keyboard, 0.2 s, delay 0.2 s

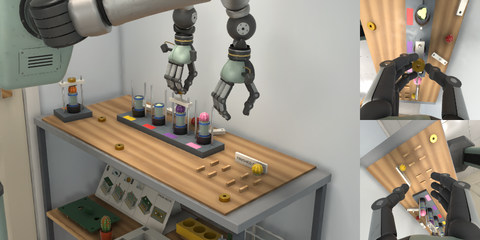R 155 520 1418, -3 100 -1, -95 -3 -33, 47, tips 0 -33 145, 23 31 147, 0 32 147, -23 31 147. L 10 549 1712, -3 100 0, 73 2 68, 24, tips 0 18 144, 23 -12 145, 0 -23 148, -23 -11 145. Base. Camera 1578, 0 36 93, 100 -1 0

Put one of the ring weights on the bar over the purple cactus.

R> x1 L> a1 f2 k2 j1 x15
